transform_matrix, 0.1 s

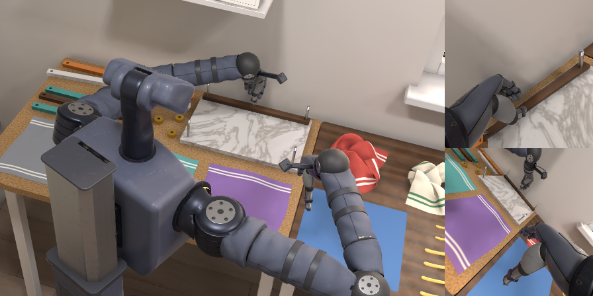R 405 -245 932, 0 0 -100, 74 67 0, 96, tips 15 -12 123, 21 106 124, 4 106 125, -13 107 122, -28 104 102. L 696 123 848, 1 0 -100, -94 -33 -1, 19, tips 15 -31 123, 21 -64 125, 4 -66 125, -13 -68 121, -27 -70 109. Base. Camera -675 -733 2144, 59 42 -69, 63 -77 8
right matrix: -0.667 0.745 -0.001 0.405 0.745 0.667 0.000 -0.245 0.001 -0.001 -1.000 0.932; gripper: 0.096; thumb: 0.015 -0.012 0.123; index: 0.021 0.106 0.124; middle: 0.004 0.106 0.125; ring: -0.013 0.107 0.122; little: -0.028 0.104 0.102
left matrix: 0.328 -0.945 0.006 0.696 -0.945 -0.328 -0.002 0.123 0.004 -0.005 -1.000 0.848; gripper: 0.019; thumb: 0.015 -0.031 0.123; index: 0.021 -0.064 0.125; middle: 0.004 -0.066 0.125; ring: -0.013 -0.068 0.121; little: -0.027 -0.070 0.109
base: 0.000 0.000 0.000

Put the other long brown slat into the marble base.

left matrix: 0.328 -0.945 0.005 0.675 -0.945 -0.328 -0.002 0.146 0.003 -0.004 -1.000 0.870; gripper: 0.026; thumb: 0.015 -0.026 0.125; index: 0.021 -0.068 0.125; middle: 0.004 -0.068 0.125
